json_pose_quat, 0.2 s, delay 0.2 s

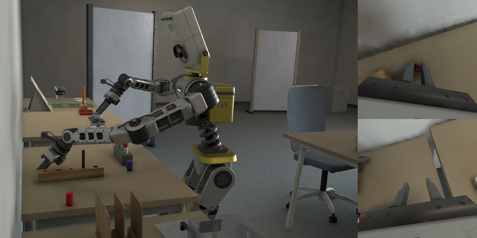R 467 -321 201, 63 11 -77, 17 -99 0, 44. L 698 82 22, 61 -28 -74, -42 -91 0, 18. Base. Camera 447 1745 547, -19 -97 -18, -98 18 4
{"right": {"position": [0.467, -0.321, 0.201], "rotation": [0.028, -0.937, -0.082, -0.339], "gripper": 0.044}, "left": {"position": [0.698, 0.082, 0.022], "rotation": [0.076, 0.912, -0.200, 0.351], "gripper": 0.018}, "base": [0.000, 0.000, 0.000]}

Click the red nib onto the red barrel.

{"left": {"position": [0.694, 0.081, 0.048], "rotation": [0.078, 0.911, -0.204, 0.350], "gripper": 0.000}}
